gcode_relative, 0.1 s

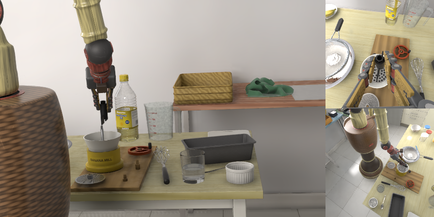R 635 108 239, 56 41 -72, 59 -81 0, 22. Base. Camera -827 -961 595, 85 49 -21, 49 -87 -6

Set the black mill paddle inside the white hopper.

G91 G1 X-0.1 Y1.4 Z-5.5 A0.0 B0.0 C0.0 S14.7
